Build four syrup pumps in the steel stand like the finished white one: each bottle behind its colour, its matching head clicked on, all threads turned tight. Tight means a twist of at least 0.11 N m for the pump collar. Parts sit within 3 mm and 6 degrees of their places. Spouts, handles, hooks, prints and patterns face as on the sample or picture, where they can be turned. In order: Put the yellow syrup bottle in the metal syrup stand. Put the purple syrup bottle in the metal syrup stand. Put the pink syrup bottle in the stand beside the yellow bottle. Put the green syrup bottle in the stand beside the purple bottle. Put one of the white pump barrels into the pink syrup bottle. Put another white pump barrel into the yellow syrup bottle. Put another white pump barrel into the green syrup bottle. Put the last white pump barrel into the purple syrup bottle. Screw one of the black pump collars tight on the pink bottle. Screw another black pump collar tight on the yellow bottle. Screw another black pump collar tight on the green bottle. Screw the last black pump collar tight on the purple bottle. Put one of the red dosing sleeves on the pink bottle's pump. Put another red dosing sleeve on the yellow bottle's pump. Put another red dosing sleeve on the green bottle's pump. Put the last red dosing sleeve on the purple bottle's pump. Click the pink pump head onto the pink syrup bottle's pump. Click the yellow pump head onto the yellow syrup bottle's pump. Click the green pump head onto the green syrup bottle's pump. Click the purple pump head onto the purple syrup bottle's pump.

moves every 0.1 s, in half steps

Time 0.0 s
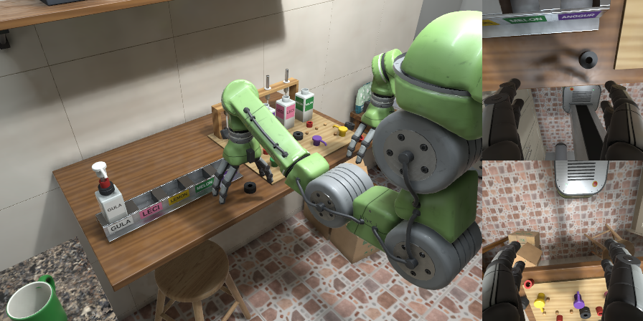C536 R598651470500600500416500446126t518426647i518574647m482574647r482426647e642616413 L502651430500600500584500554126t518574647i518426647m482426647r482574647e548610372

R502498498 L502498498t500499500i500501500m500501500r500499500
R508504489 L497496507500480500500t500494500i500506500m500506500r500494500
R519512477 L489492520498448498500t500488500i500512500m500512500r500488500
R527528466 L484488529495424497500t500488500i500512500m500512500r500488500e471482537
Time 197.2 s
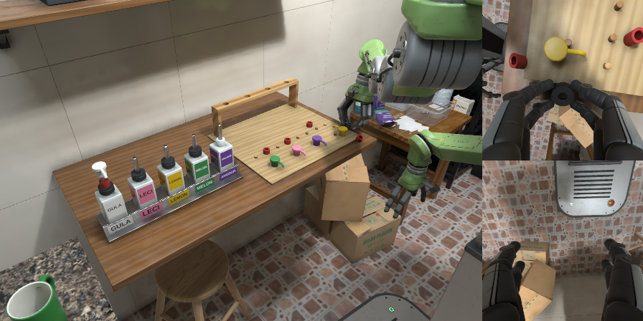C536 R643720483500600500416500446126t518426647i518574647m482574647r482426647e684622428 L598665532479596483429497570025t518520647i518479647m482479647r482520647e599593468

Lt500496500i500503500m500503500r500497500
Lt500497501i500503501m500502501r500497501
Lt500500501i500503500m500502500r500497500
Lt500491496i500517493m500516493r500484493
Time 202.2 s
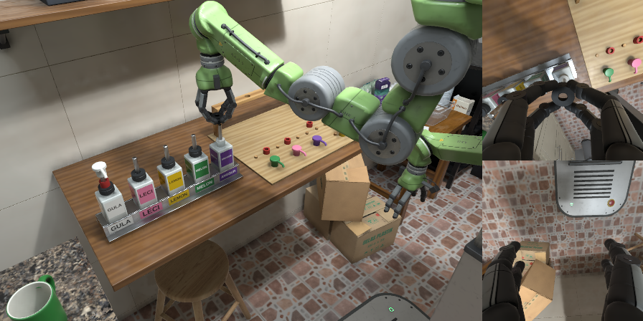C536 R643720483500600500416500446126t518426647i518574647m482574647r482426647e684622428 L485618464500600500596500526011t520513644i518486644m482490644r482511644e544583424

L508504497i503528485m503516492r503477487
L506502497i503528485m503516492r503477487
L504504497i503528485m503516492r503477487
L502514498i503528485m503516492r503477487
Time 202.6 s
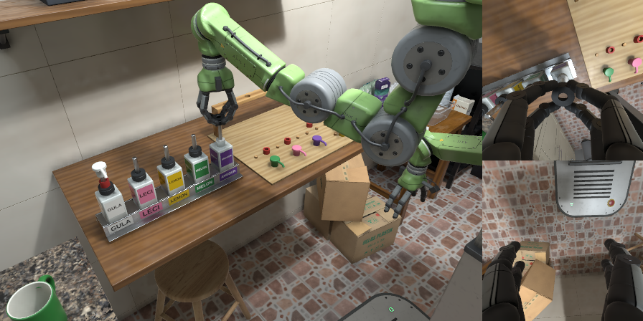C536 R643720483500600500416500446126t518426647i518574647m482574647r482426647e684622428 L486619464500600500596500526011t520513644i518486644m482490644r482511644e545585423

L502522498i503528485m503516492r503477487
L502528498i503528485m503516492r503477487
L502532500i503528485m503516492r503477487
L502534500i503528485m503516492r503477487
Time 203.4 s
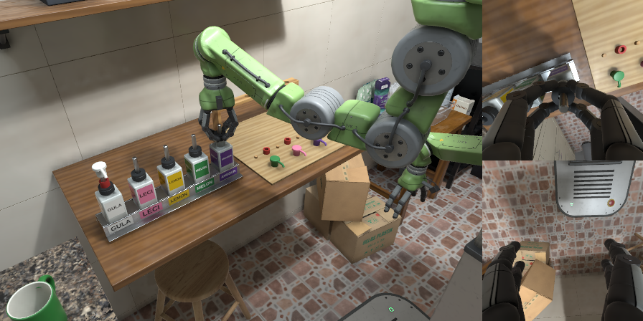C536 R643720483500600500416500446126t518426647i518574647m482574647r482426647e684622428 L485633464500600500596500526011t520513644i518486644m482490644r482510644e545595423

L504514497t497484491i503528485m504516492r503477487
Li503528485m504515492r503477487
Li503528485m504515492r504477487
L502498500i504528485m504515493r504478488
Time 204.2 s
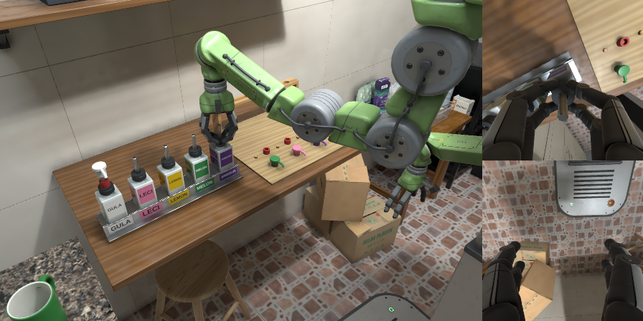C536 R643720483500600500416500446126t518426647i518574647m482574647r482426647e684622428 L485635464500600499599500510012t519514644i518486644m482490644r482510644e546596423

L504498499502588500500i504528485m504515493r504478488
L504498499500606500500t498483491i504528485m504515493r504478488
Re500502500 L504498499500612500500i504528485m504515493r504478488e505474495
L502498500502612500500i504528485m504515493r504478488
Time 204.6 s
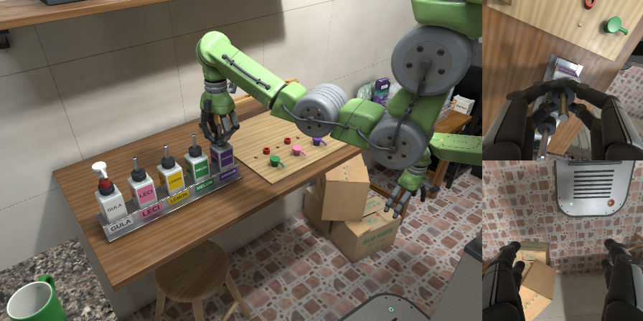C536 R643720483500600500416500446126t518426647i518574647m482574647r482426647e684622428 L485635464499600499585500447012t519514644i518486644m482490644r482510644e547593422

L504498499502612500500i504528485m504515493r504478488
L504500499500614498500i504528485m504515493r504478488
L504498497500612498500i504528485m504515493r504478488
L504498497500612500500i504528485m504514493r504478488
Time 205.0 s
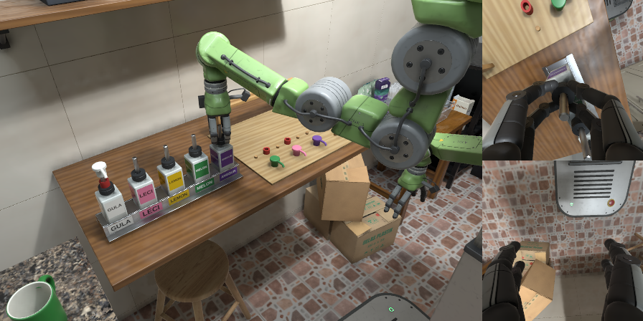C536 R643720483500600500416500446126t518426647i518574647m482574647r482426647e684622428 L485635464499600500509500400012t519514644i518486644m482490644r482510644e548589421

L504498497500614500500i504528485m505514494r504478488
L504498497498614498500i504528485m505514494r504478488e498490502
L502498498498612498500i504528485m505514494r504478488
Re496496503 L502498498498612500500i504528485m505514494r504478488e496500503
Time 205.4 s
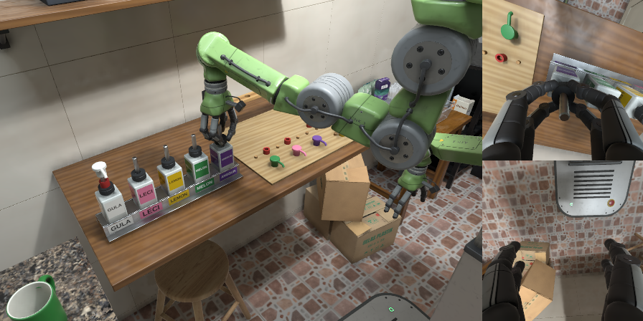C536 R643720483500600500416500446126t518426647i518574647m482574647r482426647e684622427 L485635464500600501432500427012t519514644i518486644m482490644r482510644e548586421

L501498496498612500500i504528485m505514494r504478488e498506502
L503500495498612500500i504528484m505514493r504478488
L501500496498614500500i504528484m505514493r504478488e498496502
L501500496498614500500i504528485m505514494r504478488e496498503
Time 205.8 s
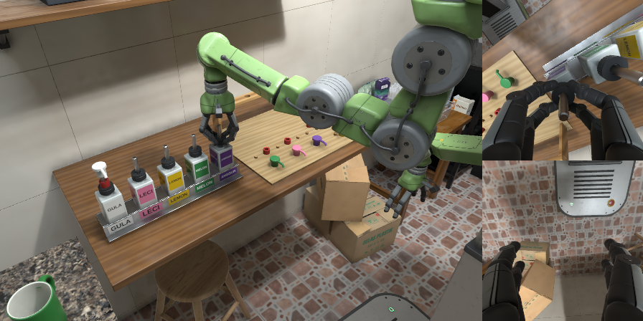C536 R643720483500600500416500446126t518426647i518574647m482574647r482426647e684622428 L485635464500600501400500490012t519514644i518486644m482490644r482510644e548587421

L501498496498612500500i504528485m505514494r505478488
L499498496498612500500i504528485m505514494r505478488e500496500
Re496496503 L499498496498612502500t497482491i504528485m505514494r505478488e498508502
L499498496498614502500i504528485m505514494r505478488
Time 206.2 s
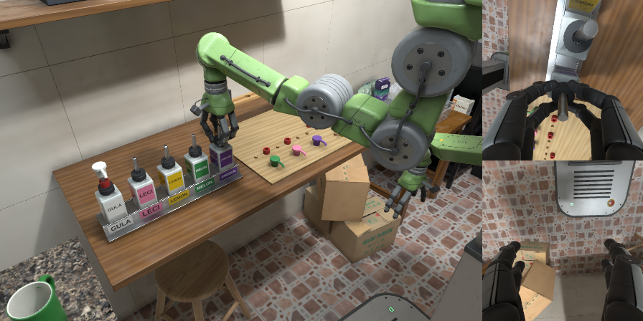C536 R643720483500600500416500446126t518426647i518574647m482574647r482426647e684622428 L486635464500600500432500574012t519514644i518486644m482490645r482510644e548587421

L500498498498614502500i505528485m505514494r505478488e500498502
L500498498500614502500i505528484m505514493r505478488e498504502
L500498498500612502500i505528484m505514493r505478488
Re500498500 L500498498500612502500i505528484m505514493r505478488e500502500
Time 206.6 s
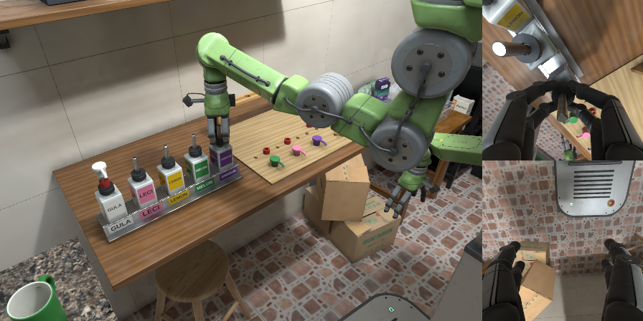C536 R643720483500600500416500446126t518426647i518574647m482574647r482426647e684622428 L486635464500600500509500600012t519514644i518486644m482490644r482510644e548586421

L500498498500614502500i505528484m505514494r505478488
L500498500500600502500i505528484m505514494r505478488
L502498500500574502500i505528484m505514494r505478488
L502498500500544502500i505528484m505514494r505478488
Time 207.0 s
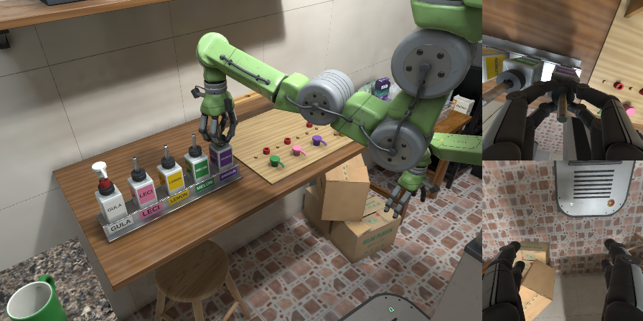C536 R643720483500600500416500446126t518426647i518574647m482574647r482426647e684622428 L485635464500600499566501575012t519514644i518485644m482490645r482510644e548584421

Li505529484m505514494r505478488
L502498500502504502500i505529484m505514494r505478488
Li505529484m506514494r505478488e498516500
Li505529484m506514494r505478488
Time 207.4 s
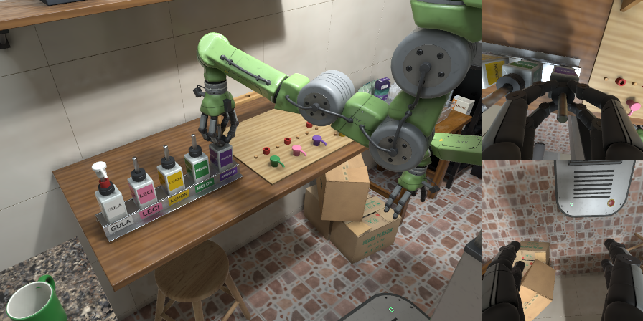C536 R643720483500600500416500446126t518426647i518574647m482574647r482426647e684622428 L485635464500600500570501572012t519514644i518485644m482490645r482510644e548585421

Li505529484m506514494r505478488
Li505529484m506514494r505478488
Lt499491496i503515493m503507497r503489495
Lt500499500i500501500m500501500r500499500
Lt500501500i500499500m500499500r500501500
Lt499502500i500499500m500498500r500502500
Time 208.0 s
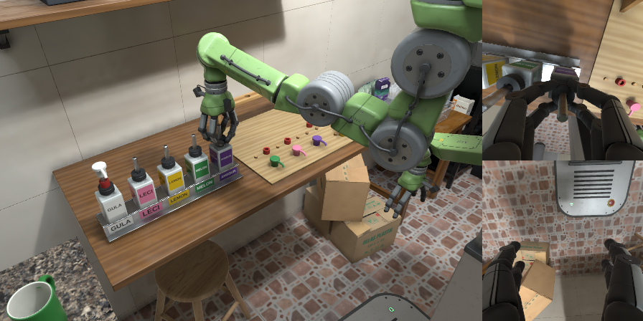C536 R643720483500600500416500446126t518426647i518574647m482574647r482426647e684622428 L485635464499600500569501572015t520515645i518484644m482489645r482512644e548585421

L502498498500500500500i500499500
Lr500501500
L502498500500488500500t500503499i500497500m500496500r500504500
L502500500500468500500i500497500
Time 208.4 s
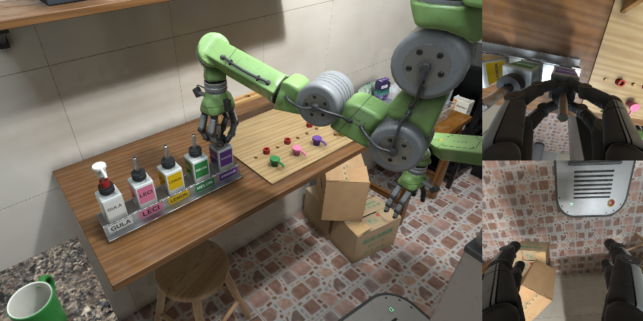C536 R643720483500600500416500446126t518426647i518574647m482574647r482426647e684622428 L485635464500600500567501574019t519518645i518483644m482487645r482512644e548585421

L502498500500442500500i500497500r500504500
L502498498500418500500t499501500i500500499m500499500r500504501
L502500498500404500500t499499500i500502500r500502501
L502500498500398502500t500498500i500502500r500500501
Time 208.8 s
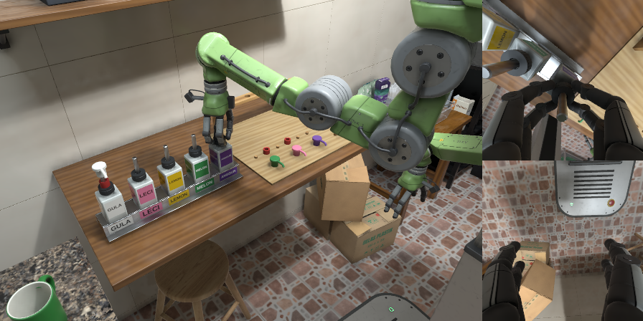C536 R643720483500600500416500446126t518426647i518574647m482574647r482426647e684622428 L485635464500600500519500598023t519520644i518481644m482485645r482517644e547588421

L502498500500396502500r500499500
L502498500500396500500
L502498500500396500500t500499500
L502500500500396500500
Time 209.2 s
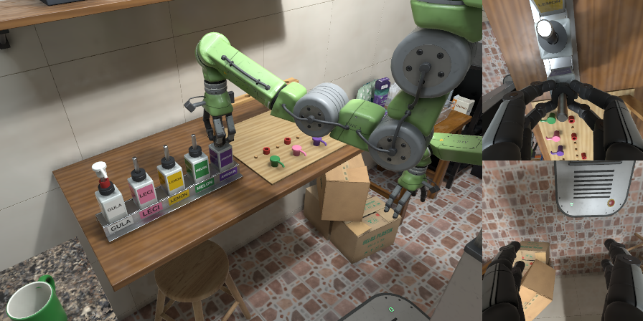C536 R643720483500600500416500446126t518426647i518574647m482574647r482426647e684622428 L485635464500600500454500589020t519518644i518482644m482485645r482516644e547593422

L502500500500398500500
L502498498500398500500t500499500r500499500e500504500
L502498498500396500500
L502498500500396500500e498502500
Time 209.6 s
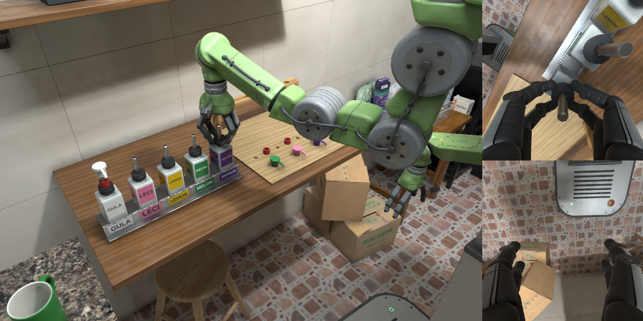C536 R643720483500600500416500446126t518426647i518574647m482574647r482426647e683621428 L485635464500600500406500533020t519518644i518482644m482485645r482515644e546595422

L502500500500396500500t500499500e498500500
L502498500500398502500e500496500
L502498498500398500500
Re500502500 L502498498500396500500e500500500
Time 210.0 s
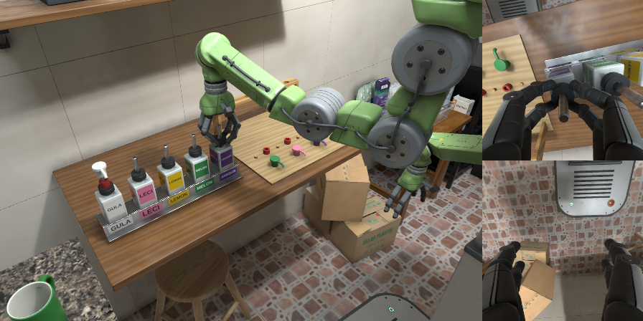C536 R643720483500600500416500446126t518426647i518574647m482574647r482426647e683621428 L485635464500600500413500451020t519518644i518482644m482484645r482515644e546595422

L502500500500396500500m500501500r500500499e500498500
L504500499500396500500e500500500
L502498500500408500500t499503503i500497503m500494502r500506503e498502500
L502498500500430500500t499504503i500496503r500508504e498500500
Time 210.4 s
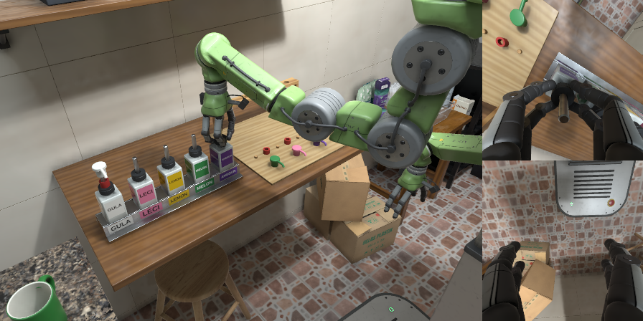C536 R643720483500600500416500446126t518426647i518574647m482574647r482426647e683621428 L485636464500600500468500405021t519518645i518481645m482484645r482516644e546595422

L502498500500456500500m500493502
Lt500501500i500499500m500498500r500502500
hold
hold
Lt500494500i500505500m500505500r500495500
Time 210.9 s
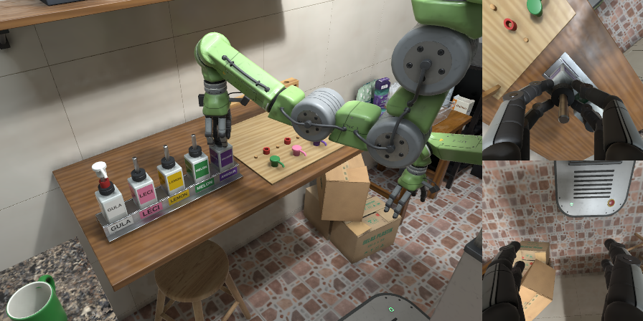C536 R643720483500600500416500446126t518426647i518574647m482574647r482426647e683621428 L485635464500600500487500401026t518521647i518479647m482479646r482521646e546595422

Lt500495500r500496500
Lt500495500i500505500r500496500
Lt500499500i500502500m500501500r500499500
Lt500493497i500510496m500509497r500491497
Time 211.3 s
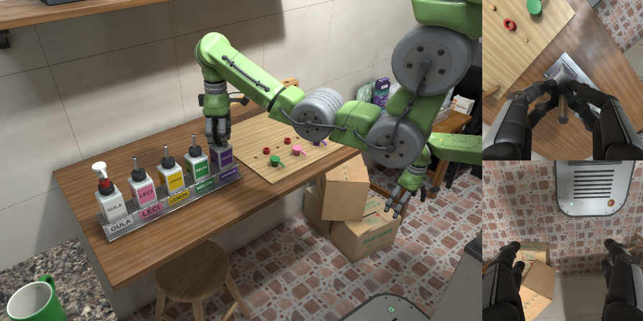C536 R643720483500600500416500446126t518426647i518574647m482574647r482426647e683621428 L485635464500600500487500401018t518516647i518483647m482483647r482517646e546595422

Lt500487495i500517493m500517493r500483493
L502500498500510502500t500489495i500515494m500514494r500486494
Re500502500 L502498498500530502500t500489496i500516494m500515494r500484494e504490497
L504498497500560500500t500488495i500519492m500518492r500481492
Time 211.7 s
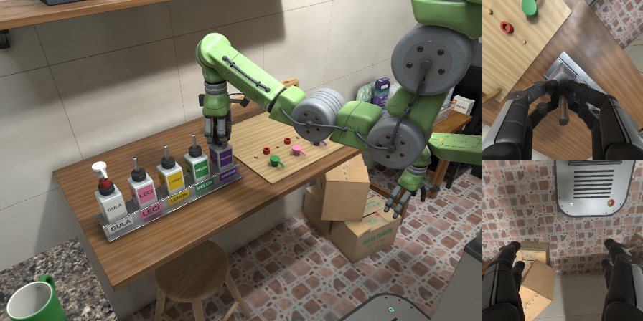C536 R643720483500600500416500446126t518426647i518574647m482574647r482426647e684622428 L485636464500600500477500403011t519513645i518486646m482486645r482515645e546595422

L502498498500586500500t500487494i500521490m500519491r500480491
L502498500500602500500t499486493i500522489m500521490r500478489
L502498500500608500500t499485493i500525488m500522489r500476488
L502498500500610500500t499483491i500527486m500524487r500473486
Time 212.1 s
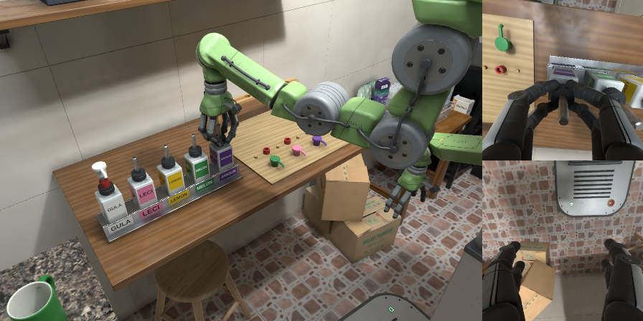C536 R643720483500600500416500446126t518426647i518574647m482574647r482426647e683622428 L485636464500600500426499432009t519512645i518486645m482487645r482514645e547591422

L502498498500610500500t499482491i500528485m500526486r500472485
L502498498500610500500m500525487r500473486
L502498498500610500500
L502498500500610500500m500524488e502494500
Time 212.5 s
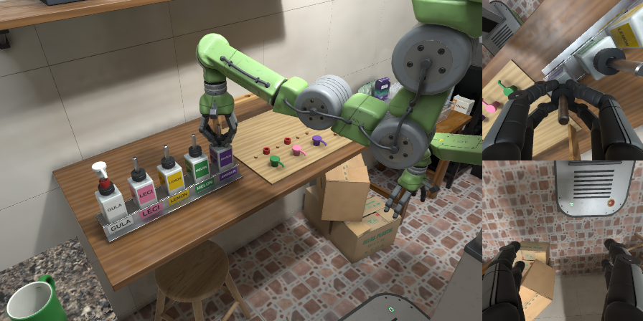C536 R643720483500600500416500446126t518426647i518574647m482574647r482426647e684622428 L485636464500600500401500516008t520511645i518487645m482489644r482513645e548587421

L504498499500608500500t498484492i500526487m500523489r500475487
L504498499500608500500i500525487m500522489r500476488e502500500
L502498500500610500500
Re500500500 L502498498500610500500t498485493i501524488m501521490r501477489e500504500
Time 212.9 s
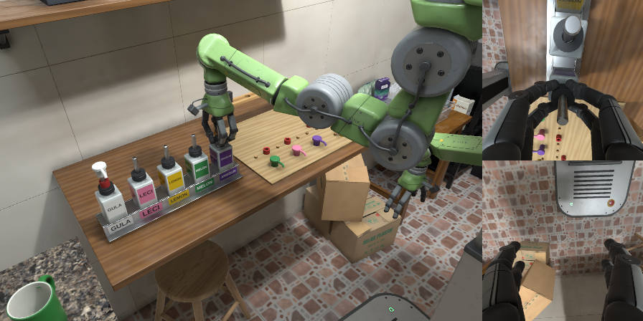C536 R643720483500600500416500446126t518426647i518574647m482574647r482426647e684622427 L485636464500600499443500582008t520511645i518487645m482488645r482513645e548586421

L502496498502610500500i501524488m501520490r501477489
Re500498500 L502498498500608500500i501524488m501520490r501478489e500502500
L502498500500608500500t498486493i501523489m501520490r501478489e500502500
L502500500500610500500i501523489m501519490r501478489
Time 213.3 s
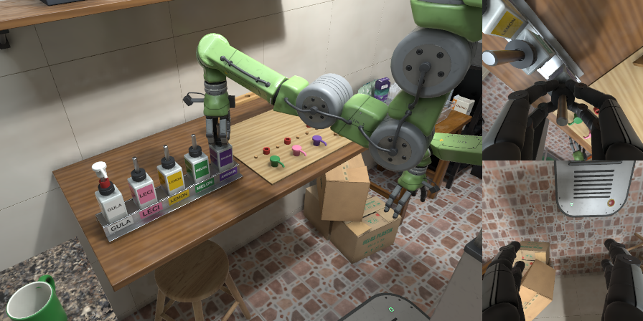C536 R643720483500600500416500446126t518426647i518574647m482574647r482426647e684622428 L485636464500600500519500598009t520512645i518487645m482488645r482513645e548587421

Re500498500 L502498498500610500500i501522489m501519491r501479490e500500500
L502498498500596500500
L502500498500572500500i501523489m501519491r501478490
L502498500500544500500
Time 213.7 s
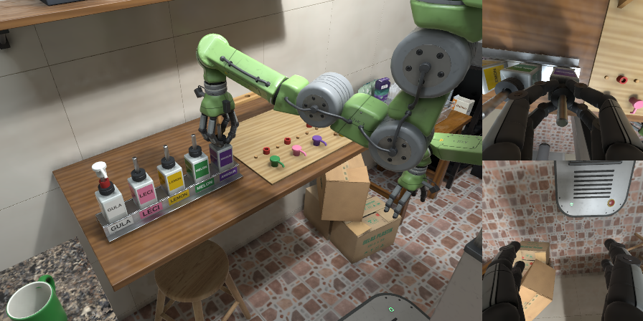C536 R643720483500600500416500446126t518426647i518574647m482574647r482426647e684622428 L485636464500600500577501564009t520512645i518487645m482488645r482513645e548586421

L504498499500518500500i501523489m501519491r501478490
Li501523489m501519491r501478490
Lt498487494i501522489m501519491r501479490
Li501522490m501518492r501479490
Li501522490m501518492r501479490
Li502521490m502518492r502480490
L504498499i502521490m502518491r502480490
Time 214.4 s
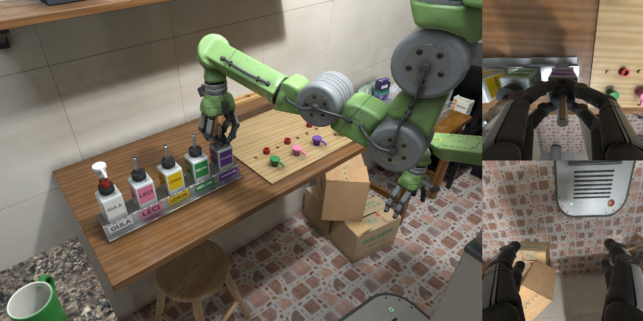C536 R643720483500600500416500446126t518426647i518574647m482574647r482426647e684622428 L485636464500600500581500558009t519512645i518487645m482488645r482513645e548585421

Lt498488495i502520491m502517492r502481491
Li502520491m502517492r502481491
Li502520490m502517492r502481491
Li502519491m502516492r502482491
Lt499491496i501514494m501512495r501486494
Lt500497499i501505499m500504499r500495499
Lt500501500i500499500m500499500r500501500
Lt500501500m500499500
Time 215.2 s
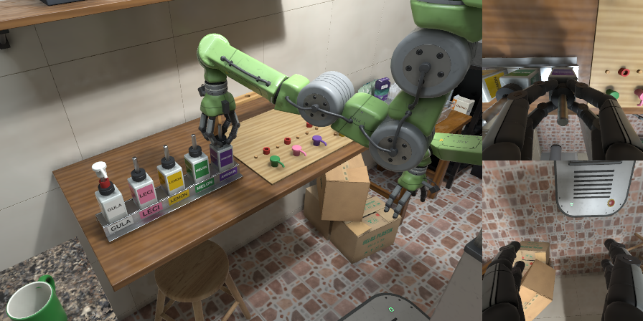C536 R643720483500600500416500446126t518426647i518574647m482574647r482426647e684622428 L486636464500600500581501558013t520514646i518484646m482486645r482515646e548585421

Lt499502500i500499500m500499500r500501500
Lt499502500i500499500m500498500r500502500
Lt499504500i500497500m500496500r500503500
Lt499504500m500496500r500504500
Li500497499m500496499r500503499
hold
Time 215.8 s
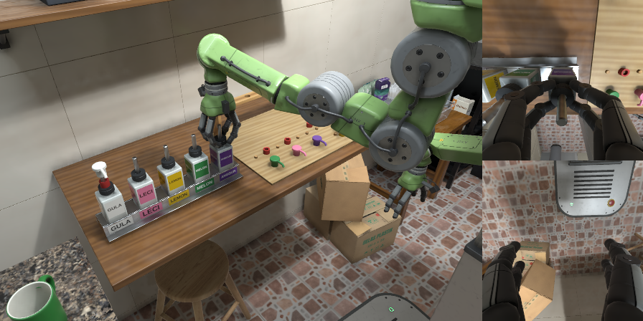C536 R643720483500600500416500446126t518426647i518574647m482574647r482426647e684622428 L486636464500600500581500558020t519518646i518481646m482483645r482518646e548585421

L504498497500498500500t500502500i500498500m500497500r500501500
L504498497500480500500t500504500i500497501m500496501r500503501
L502498500500456500500i500497501r500504502
L502498500500428500500m500497501
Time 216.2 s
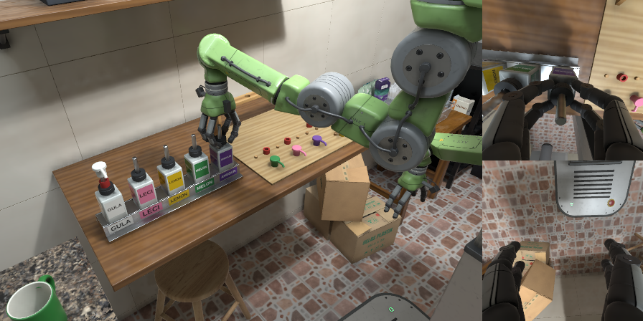C536 R643720483500600500416500446126t518426647i518574647m482574647r482426647e684622428 L486636464500600500572500570027t519522646i518478646m482479645r482521646e548586421

L502498500500406502500t500502501m500498501
L502498498500396500500i500499500
L502498498500394500500
L502498500500394500500
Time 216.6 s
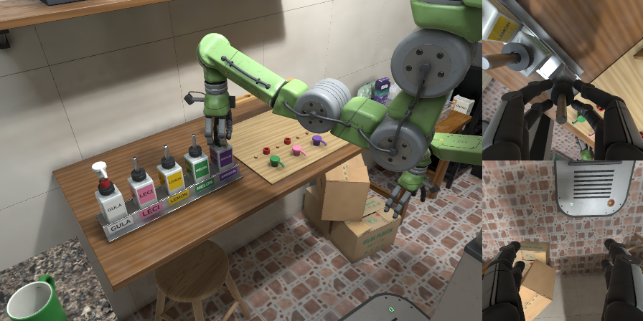C536 R643720483500600500416500446126t518426647i518574647m482574647r482426647e684622428 L486636464500600500507500600030t519524647i518477646m482477646r482523647e547590421

L502500500500394502500
L502498498500394502500
L502498498500394500500
L502498500500394500500e498508502
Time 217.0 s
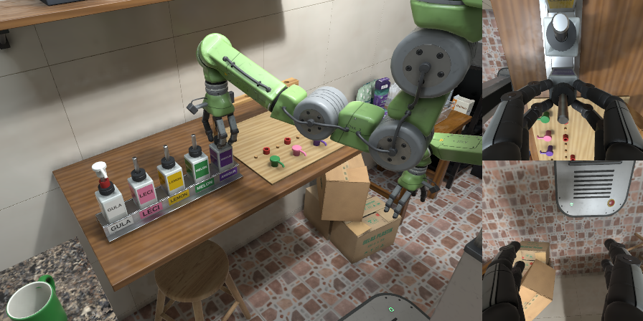C536 R643720483500600500416500446126t518426647i518574647m482574647r482426647e684622428 L486636464500600500435500576030t519524647i518477646m482477646r482523647e547595422

L502498500500394500500
L502498500500394500500e500502500
L502498498500394500500e500498500
L502498498500394500500e502496500
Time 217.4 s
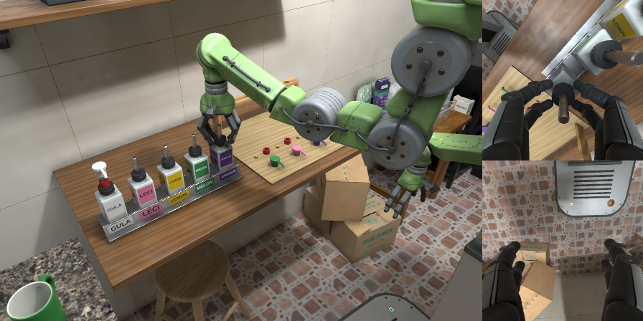C536 R643720483500600500416500446126t518426647i518574647m482574647r482426647e683621428 L486636464500600500400500509030t519524647i518477646m482477646r482523647e547595422

L502500498500394500500
L502498500500394500500e498506500
L502498500500394500500e498500500
L502498500500394500500e500496500
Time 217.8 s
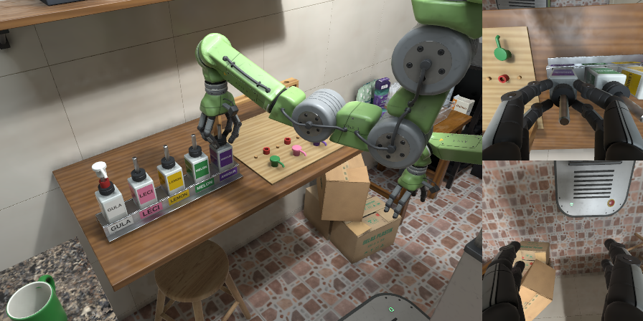C536 R643720483500600500416500446126t518426647i518574647m482574647r482426647e683621428 L486636464500600500423500436030t519524647i518477646m482477646r482523647e546596422

L502500500500398500500t500497500i500502500m500502500r500498500e500500500
L504498497500418500500t500494498i500507498m500508498r500492498e500500498
L504498497500442500500t500498500i500501500m500502500r500498500e500500498
L502498500500470502500i500500501
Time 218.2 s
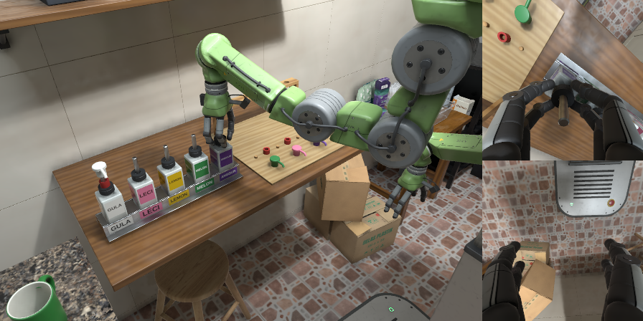C536 R643720483500600500416500446126t518426647i518574647m482574647r482426647e683621428 L486636464500600500473500404022t519519646i518481645m482481646r482518646e546596422

L502498500500490502500
L502498500500498500500
Lt500497500i500503500m500502500r500497500
Lt500495500i500506500m500504500r500495500
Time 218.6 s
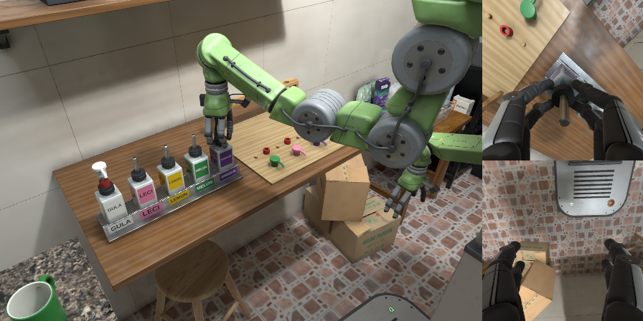C536 R643720483500600500416500446126t518426647i518574647m482574647r482426647e683621428 L486636464500600500478499402025t519521647i518479647m482480646r482520647e546596422

L502498498t500495500
Lt500496500i500505500m500504500r500496500
Lt500497499i500505498m500504499r500495498
Lt500491496i500514494m500513495r500486494
Lt500486493i500521490m500520491r500479490
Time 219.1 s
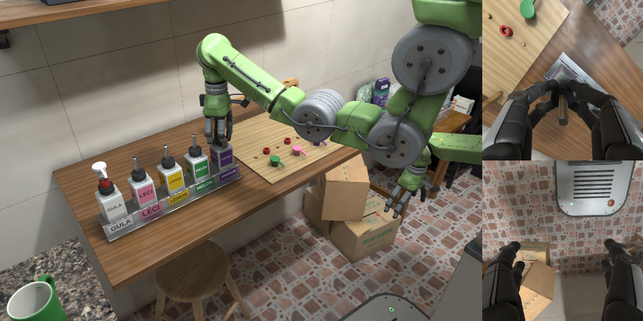C536 R643720483500600500416500446126t518426647i518574647m482574647r482426647e683621428 L486636464500600500478500403015t519515647i518485647m482484646r482516646e546596422

hold
L502498500500504500500t499486494i500521490m500520491r500478490
L502498500500522500500i500521490m500521491r500478490
L502498500500544500500t499486494i500522489m500521490r500477489
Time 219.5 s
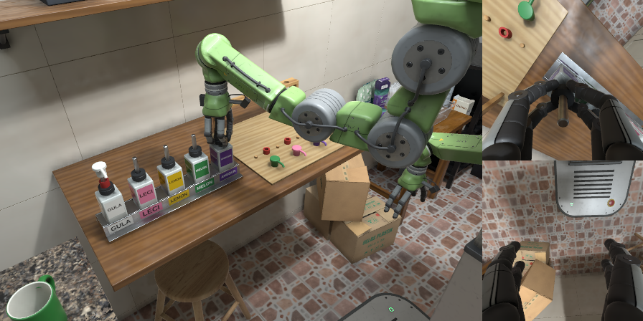C536 R643720483500600500416500446126t518426647i518574647m482574647r482426647e683621428 L486636464500600500471500404010t519513645i518487645m482486645r482514645e546596422

L504498497500572500500i500523489m500522490r500477489
L504498497500592500500t500485493m500522489r500476488
L502498498500602500500t499484492i500525487m500524488r500475487
L502498500500604500500t499482491i500528485m500527486r500472485
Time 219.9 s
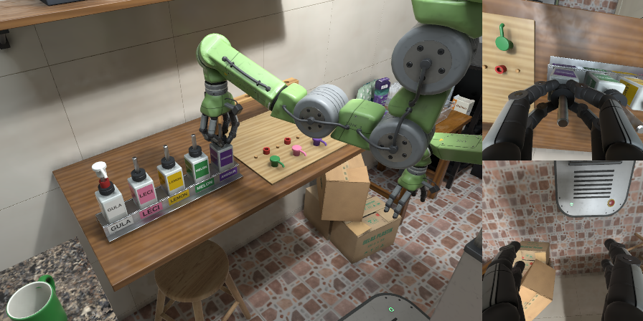C536 R643720483500600500416500446126t518426647i518574647m482574647r482426647e683621428 L486636464500600500421500438009t519512645i518487645m482486645r482513645e547592422

L502498500500604500500
L502498500500604500500
L504498497502604500500
L504498497500604500500
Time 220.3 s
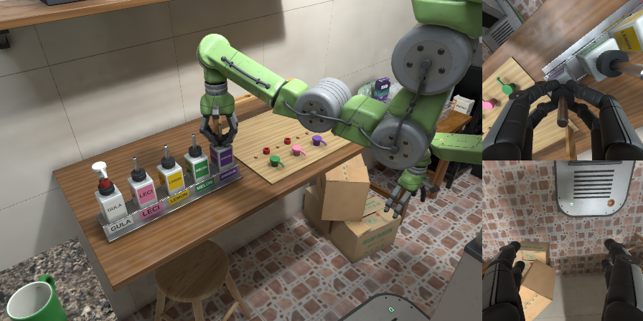C536 R643720483500600500416500446126t518426647i518574647m482574647r482426647e683621428 L486636464500600500401500510009t519512645i518487645m482487645r482513645e548589421

L502498500500604500500
L502498500500604500500e500494500
L502496500500604500500e500504500
L502498500500604500500
